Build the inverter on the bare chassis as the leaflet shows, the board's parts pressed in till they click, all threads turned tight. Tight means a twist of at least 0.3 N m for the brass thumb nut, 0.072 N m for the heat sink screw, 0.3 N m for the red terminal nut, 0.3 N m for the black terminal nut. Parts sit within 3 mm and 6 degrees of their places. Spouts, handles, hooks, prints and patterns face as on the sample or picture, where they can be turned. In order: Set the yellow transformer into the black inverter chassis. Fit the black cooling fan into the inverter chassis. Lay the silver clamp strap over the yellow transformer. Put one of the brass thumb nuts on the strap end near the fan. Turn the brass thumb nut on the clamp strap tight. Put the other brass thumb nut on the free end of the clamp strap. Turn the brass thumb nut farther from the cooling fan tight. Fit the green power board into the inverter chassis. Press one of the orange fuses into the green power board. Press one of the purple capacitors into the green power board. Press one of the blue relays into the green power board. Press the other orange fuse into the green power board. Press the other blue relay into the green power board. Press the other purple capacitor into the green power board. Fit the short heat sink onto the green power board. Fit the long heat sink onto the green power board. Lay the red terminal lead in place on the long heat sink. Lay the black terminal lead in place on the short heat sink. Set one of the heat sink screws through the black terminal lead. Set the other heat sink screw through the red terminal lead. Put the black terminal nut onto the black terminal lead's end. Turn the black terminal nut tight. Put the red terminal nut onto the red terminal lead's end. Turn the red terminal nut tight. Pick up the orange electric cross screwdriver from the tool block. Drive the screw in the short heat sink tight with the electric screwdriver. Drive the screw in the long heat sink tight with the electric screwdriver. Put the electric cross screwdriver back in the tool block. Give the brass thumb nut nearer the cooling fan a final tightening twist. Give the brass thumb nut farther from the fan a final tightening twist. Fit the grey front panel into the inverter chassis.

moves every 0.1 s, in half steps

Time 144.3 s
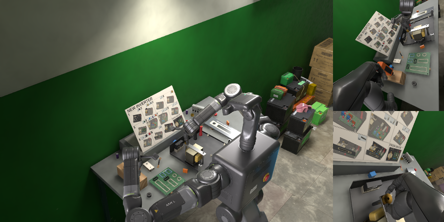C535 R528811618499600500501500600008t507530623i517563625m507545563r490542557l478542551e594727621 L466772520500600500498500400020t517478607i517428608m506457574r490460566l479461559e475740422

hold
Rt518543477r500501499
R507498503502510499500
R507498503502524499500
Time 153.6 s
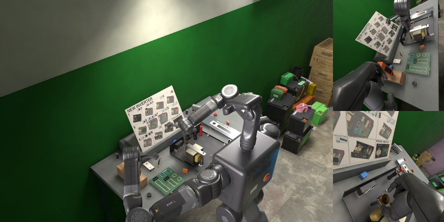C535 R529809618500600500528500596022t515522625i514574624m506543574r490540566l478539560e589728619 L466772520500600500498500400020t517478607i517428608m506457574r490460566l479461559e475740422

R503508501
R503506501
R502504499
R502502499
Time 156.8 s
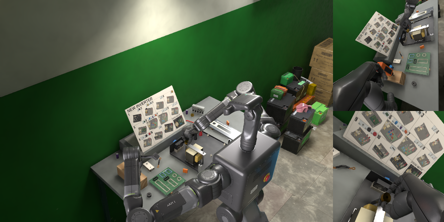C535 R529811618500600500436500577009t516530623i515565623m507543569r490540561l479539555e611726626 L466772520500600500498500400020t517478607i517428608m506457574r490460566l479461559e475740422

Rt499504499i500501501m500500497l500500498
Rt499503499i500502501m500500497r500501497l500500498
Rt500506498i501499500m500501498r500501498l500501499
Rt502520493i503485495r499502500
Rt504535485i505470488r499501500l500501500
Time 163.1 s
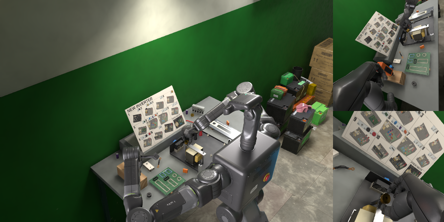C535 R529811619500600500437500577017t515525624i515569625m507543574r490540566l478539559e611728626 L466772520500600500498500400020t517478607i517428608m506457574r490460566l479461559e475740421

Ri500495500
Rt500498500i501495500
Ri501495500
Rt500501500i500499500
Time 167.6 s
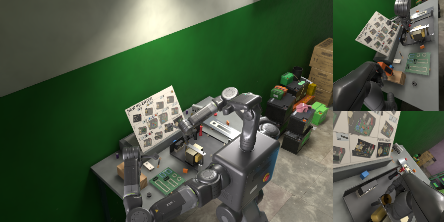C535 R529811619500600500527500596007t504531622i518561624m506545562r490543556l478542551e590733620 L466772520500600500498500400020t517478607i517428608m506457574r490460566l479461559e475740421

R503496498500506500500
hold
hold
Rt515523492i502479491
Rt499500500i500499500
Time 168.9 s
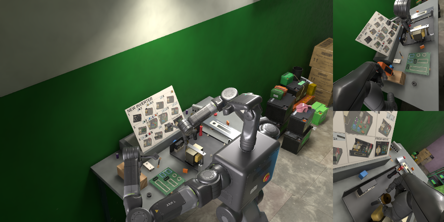C535 R529811618500600500531500595020t511523624i516572625m506543569r490541560l478540554e589733620 L466772520500600500498500400020t517478607i517428608m506457574r490460566l479461559e475740422

Rt504500500i499498500m500500505r500500504l500500503
Rm500500502r500500502l500500502
Rm500500502r500500502
Rt501500500m500500501
Rr500499501l500500501
Rr500499501
Rr500499501
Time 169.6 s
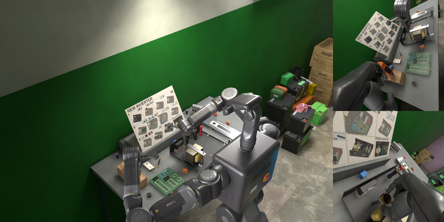C535 R529811618500600500531500595019t515523624i515571625m506543574r490540565l478540559e589733620 L466772520500600500498500400020t517478607i517428608m506457574r490460566l479461559e475740422

R504498502
Rl501499501
hold
hold
R503476501 L486498478500498500500
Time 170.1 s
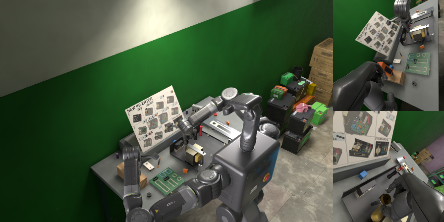C535 R529811619500600500531500595019t515523624i515571625m506543574r490540566l479539560e590733620 L466772520500600500498500400020t517478607i517428608m506457574r490460566l479461559e475740422

R502454503500498500500e507472500 L466498455500496500500
R498442515502488499500e515462502 L451496434500496500500
R495444529502476499500e524460504 L441496424500494500500
R493454538502468496500e528472506 L439498420500494500500
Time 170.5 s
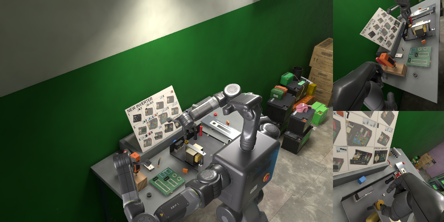C535 R528802621501600500525500597019t515523624i515571625m506543574r490540566l479539560e593726621 L458772510500600500501500400020t517478607i517428608m506457574r490460566l479461559e482738413

R493464540502464496500e528478506 L444498427500494500500
R491472541502464496500 L454498444
R491472541502464496500 L469496463498496501500
R493474540502464496500 L485498481498498501500
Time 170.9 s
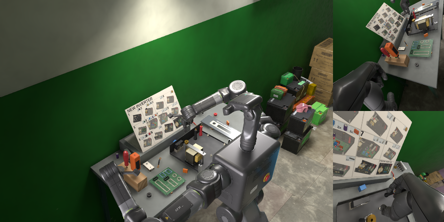C535 R526794629504600502499498600019t515523624i515571625m506543574r490540566l479539560e599722622 L446772496500600500505500400020t517478607i517428608m506457574r490460566l479461559e487737408

R492472539503464498500
R492474539503464498500
R493474538503464498500
R492474536503464498500
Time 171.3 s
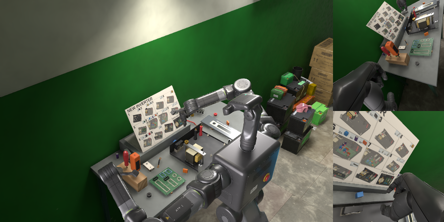C535 R524789638505600506472496596019t515523624i515571625m506543574r490540566l479539560e606721624 L445772494500600500505500400020t517478607i517428608m506457574r490460566l479461559e487737408

R492472536502464496500e523490502
R492474536502464496500e523492502
R492474536503464498500e523494502
R493474538503464498500
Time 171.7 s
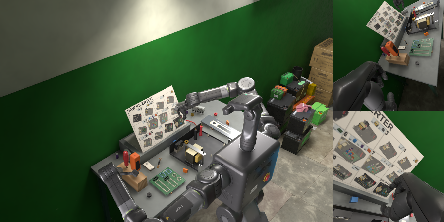C535 R522784646506599509447496585019t515523624i515571625m506543574r490540566l479539560e611719624 L445772494500600500505500400020t517478607i517428608m506457574r490460566l479461559e487737408

R493474538502464496500
R492476536502464496500
R492476536502464496500
R495474537502464496500
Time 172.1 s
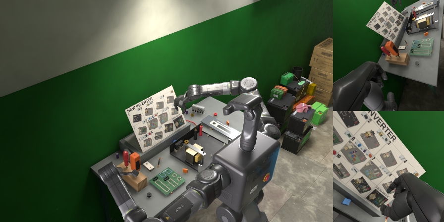C535 R520778655506599513424496565019t515523624i515571625m506543574r490540566l479539560e614720625 L445772494500600500505500400020t517478607i517428608m506457574r490460566l479461559e487737408

R493472538503464498500
R494472539505464497500
R493472540504464495500
R492474539502462496500e483506499
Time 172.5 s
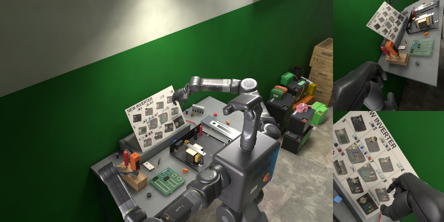C535 R518772663505598517410498542019t515523624i515571625m506543574r490540566l479539560e613722625 L445772494500600500505500400020t517478607i517428608m506457574r490460566l479461559e487737408

R492474539503464498500
R493472538503466498500
R496476534502470496500
R497480528503476498500
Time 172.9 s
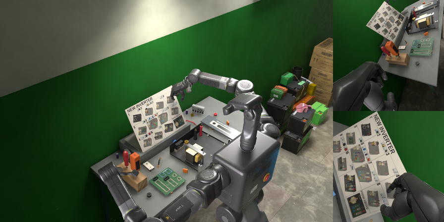C535 R515767671503598519402499519019t515523624i515571625m506543574r490540566l479539560e607724624 L445772494500600500505500400020t517478607i517428608m506457574r490460566l479461559e487736408

R497486521503480498500
R500492512
R502496503
hold
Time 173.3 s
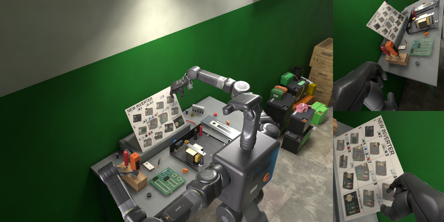C535 R515765674502598520401500510019t515523624i515571625m506543574r490540566l479539560e603725624 L445772494500600500505500400020t517478607i517428608m506457574r490460566l479461559e487736408

hold
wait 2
L506496501
hold
L506496501
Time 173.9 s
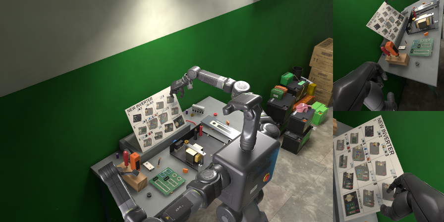C535 R514765674502598521401500510019t515523624i515571625m506543574r490540566l479539560e603725624 L445772494500600500505500400020t517478607i517428608m506457574r490460566l479461559e487736408

hold
hold
hold
B500497500
B502488500
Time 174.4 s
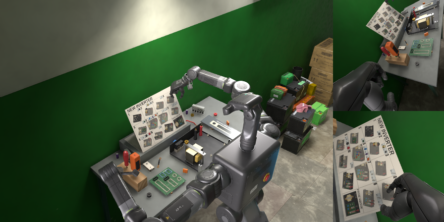C535 R514765674502598521401500510019t515523624i515571625m506543574r490540566l479539560e603725624 L445772494500600500505500400020t517478607i517428608m506457574r490460566l479461559e487736408

B505475501
B508463502
B510453502
B512445502
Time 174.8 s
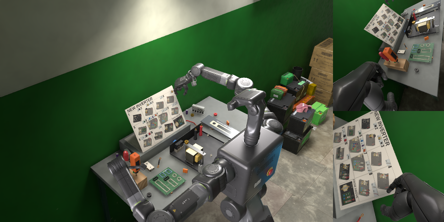C535 R523765686502598521400500510019t515523624i515571625m506543574r490540566l479539560e612725637 L454772506500600500506500400020t517478607i517428608m506457574r490460566l479461559e496736420

B513441503
B513439503
B512441503
B511445502
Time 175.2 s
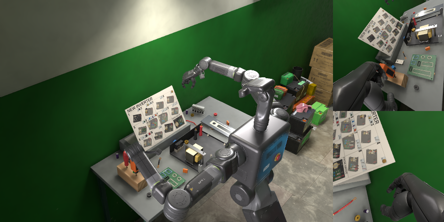C535 R536765709502598520400500509019t515523624i515571625m506543574r490540566l479539560e625725659 L469772528500600500506500400020t517478607i517428608m506457574r490460566l479461559e512736442

B510452502
B508461501
B506473501
B503485501
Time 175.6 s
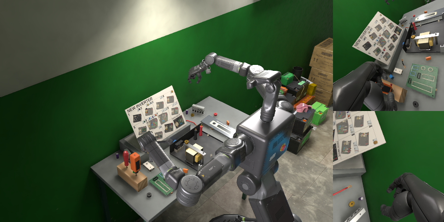C535 R546765724502598520400500509019t515523624i515571625m506543574r490540566l479539560e634725674 L480772543499600499507499400020t517478607i517428608m506457574r490460566l479461559e522736456

hold
hold
hold
hold
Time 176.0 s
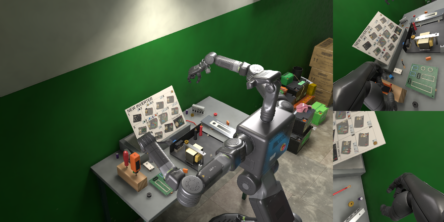C535 R545765723502598521400500508019t515523624i515571625m506543574r490540566l479539560e635725675 L479772542500600500507500400020t517478607i517428608m506457574r490460566l479461559e523736457

hold
L506496506
hold
hold
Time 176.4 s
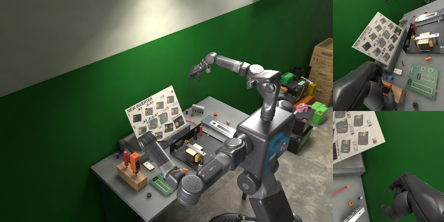C535 R546765724502598520400500509019t515523624i515571625m506543574r490540566l479539560e635725675 L480772543500600500507500400020t517478607i517428608m506457574r490460566l479461559e523736457

hold
hold
R503526501t500496500i500503500
R504558502
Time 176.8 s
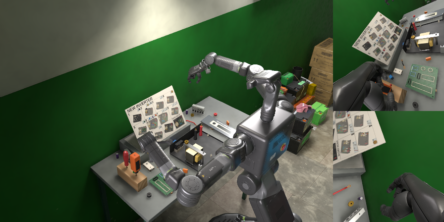C535 R545767724502598521400500508020t515522624i515572625m506543574r490540566l479539560e635726675 L479772542500600500507500400020t517478607i517428608m506457574r490460566l479461559e523736457

R506588501t500497500
R506602501
R504610500e503548505
R503610501e494546502
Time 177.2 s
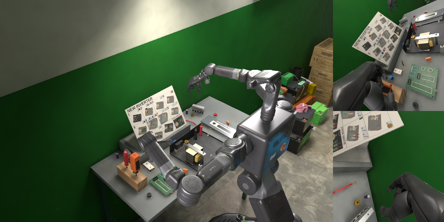C535 R546788724502598520400500509024t515519624i515574625m506543574r490540566l479539560e636736677 L480772543500600500507500400020t517478607i517428608m506457574r490460566l479461559e523736457

R503610501
R503608501
R504608500
R503596501
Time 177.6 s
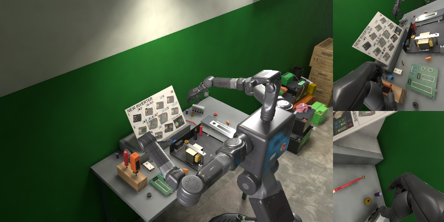C535 R546810724502598520400500508024t515519624i515574625m506543574r490540566l479539560e634748676 L479772542500600500507500400020t517478607i517428608m506457574r490460566l479461559e523736457

R503576501
R504552500
R503524501
R502506499
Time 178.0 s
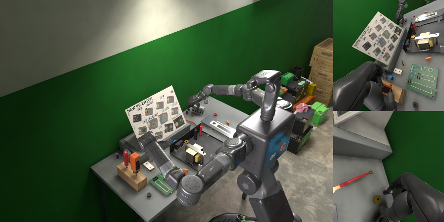C535 R546825724502598520400500509024t515519624i515574625m506543574r490540566l479539560e631756673 L479772543500600500507500400020t517478607i517428608m506457574r490460566l479461559e523736457

hold
hold
R504524502e490508495
R504548502
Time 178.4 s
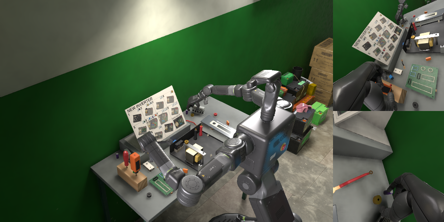C535 R546827724502598521400500508024t515519624i515574625m506543574r490540566l479539560e630756673 L480772542500600500507500400020t517478607i517428608m506457574r490460566l479461559e523736457

R503554501
R500540500
R502522499
R503506501
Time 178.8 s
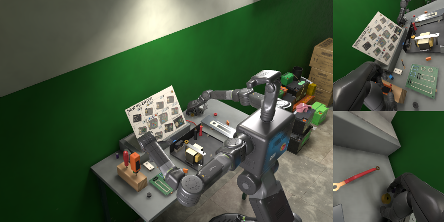C535 R546836724502598520400500508024t515519624i515574625m506543574r490540566l479539560e627762670 L479772543500600500507500400020t517478607i517428608m506457574r490460566l479461559e523736457

R503498501
hold
Rt500503500i500498500
Rt500505500i500495500
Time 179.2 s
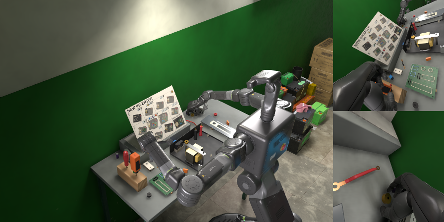C535 R546836724502598521400500508022t515521624i515573625m506543574r490540566l479539560e627762670 L480772542500600500507500400020t517478607i517428608m506457574r490460566l479461559e523736457

Rt500505500
Rt500504500i500495500
Rt500504500i500495500
Ri500495500
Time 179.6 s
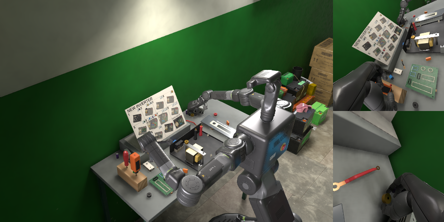C535 R546836724502598521400500508014t515526624i515567625m506543574r490540566l479539560e627762670 L479772542500600500507500400020t517478607i517428608m506457574r490460566l479461559e523736457

Rt500504500i500495500
Rt500504500i500495500
Rt500499500i500499500
Rt500505499i500494498l500500499
Rt501510497i501489496m500500497r500500497l500500498
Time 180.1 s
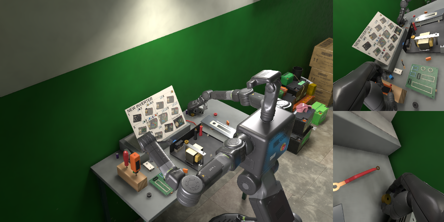C535 R546836724502598521400500508011t515527624i515564625m506543574r490540566l479539559e627762670 L479772542500600500507500400020t517478607i517428608m506457574r490460566l479461559e523736457

Rt501515496i502486496l501500497
Ri502488496m500500497r500500497
Rt501515496i502487496m500500497r500500497l501501497
Rm500500497r500500497
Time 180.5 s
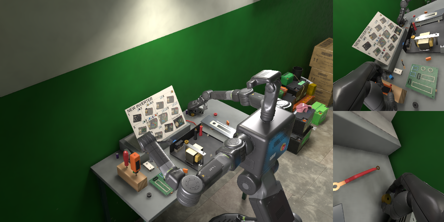C535 R546836724502598521400500509010t515528624i515563625m506544570r490540562l479539556e627762670 L479772543500600500507500400020t517478607i517428608m506457574r490460566l479461559e523736457

Rm500500497r500500497l500500498
Rm500500497r500500497l500500498
R503494501
R503474501m500500497r500501498l500501498
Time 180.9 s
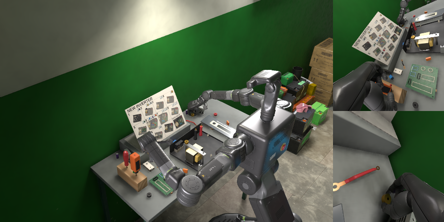C535 R546836724502598521400500508010t515528624i515563625m506544566r491540559l479540553e627762670 L479772543500600500507500400020t517478607i517428608m506457574r490460566l479461559e523736457

R503448501
R503418498500498500500m500500497r499501498l500501498
R505402490500496500500
R507410470500486500500e538440523
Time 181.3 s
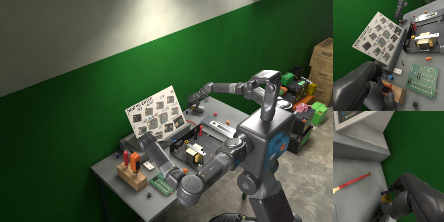C535 R546821723502598521400500507010t515528624i515563625m506544563r490541557l478541551e633753675 L480772543500600500507500400020t517478607i517428608m506457574r490460566l479461559e523736457

R508430445500472500500m500501499r500502499l500501499
R508458431500466500500
R509480425500462500500
R509492425499462498500
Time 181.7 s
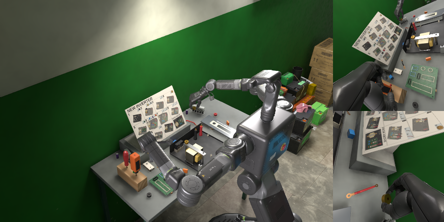C535 R547811708496598522402501480011t515528624i515563625m506545562r490543556l478542551e642747678 L480772542500600500507500400020t517478607i517428608m506457574r490460566l479461559e523736457

R507494426497462499500
R508494428498462501500
R508494428498462501500
R508494431500462500500e510498501
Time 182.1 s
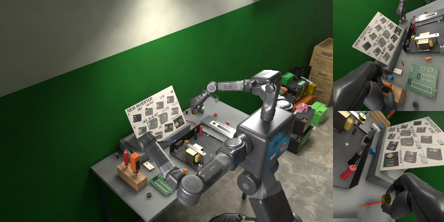C535 R548810692490598519411500454011t515528624i515563625m506545562r490543556l478542551e646748678 L480772542500600500507500400020t517478607i517428608m506457574r490460566l479461559e523736457

R507494429499462498500
R507494429499462498500
R507492426498462501500
R507494426498464501500
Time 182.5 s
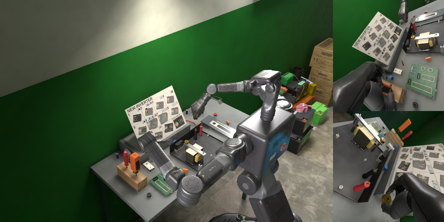C535 R549809676485598516428501430011t515528624i515563625m506545562r490543556l478542551e646748678 L480772542500600500507500400020t517478607i517428608m506457574r490460566l479461559e523736457

R508494428500464500500
R507494426499462498500e485498498
R507492426497462499500e485498498
R507492426498462501500e482500497
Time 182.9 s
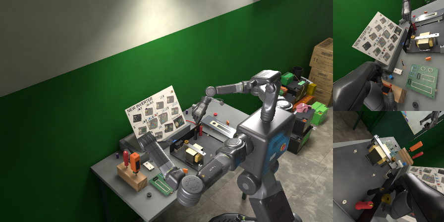C535 R550807660482598511450500413011t515528624i515563625m506545562r490543556l478542551e644748678 L480772542500600500507500400020t517478607i517428608m506457574r490460566l479461559e523736457

R507494426500462500500
R507494426500462500500
R508494428500464500500
R508492428500464500500
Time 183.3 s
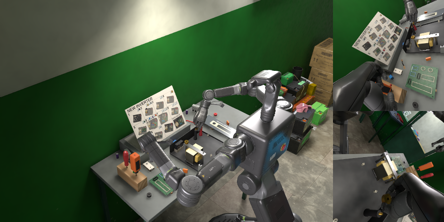C535 R551807644479598506476501403011t515528624i515563625m506545562r490543556l478542551e639749677 L480772542500600500507500400020t517478607i517428608m506457574r490460566l479461559e523736457

R508492428499462498500
R507494429499462498500
R507494429500462500500e459498488
R507494429498462501500e458496486
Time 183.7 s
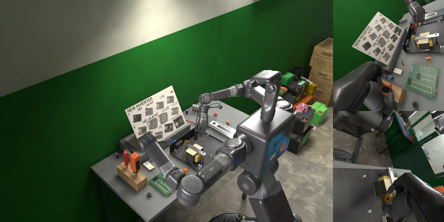C535 R552806628479598500505501400011t515528624i515563625m506545562r490543556l478542551e631750675 L480772542500600500507500400020t517478607i517428608m506457574r490460566l479461559e523737457

R506492432500464500500
R508492431500464500500
R507494429500462500500
R507494429499462498500
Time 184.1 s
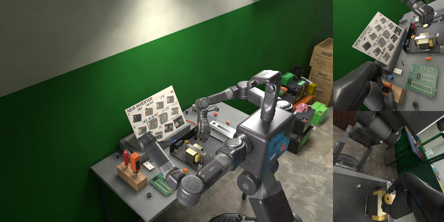C535 R553804612480598494532501405011t515528624i515563625m506545562r490543556l478542551e622750671 L480772542500600500507500400020t517478607i517428608m506457574r490460566l479461559e523736457

R507492429499464498500
R505492430500466500500e447496470
R506496435498468501500e448498467
R505510456498476501500e465506475
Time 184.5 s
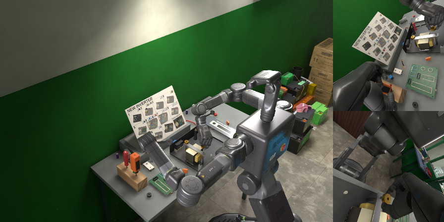C535 R554804597482598489555500416010t515528624i515563625m506545562r490543556l478542551e610750664 L480772542500600500507500400020t517478607i517428608m506457574r490460566l479461559e523737457

R505522478500488500500
R505518492500496500500
hold
hold
